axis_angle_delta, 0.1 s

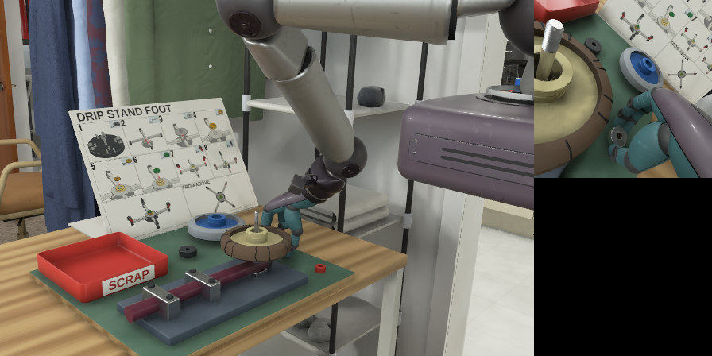R 518 -43 33, 4 1 -100, 99 15 4, 23, tips 15 26 124, 24 64 125, 7 64 125, -11 43 56, -22 42 51. Camera -183 664 447, 70 -66 -26, -68 -73 3

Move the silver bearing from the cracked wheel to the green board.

position: 0.0 0.0 3.3; gripper: 2.9; thumb: 0.0 -0.4 0.0; index: 0.0 0.4 0.0; middle: 0.0 0.4 0.0; ring: 0.0 0.0 0.0; little: 0.1 0.0 0.0
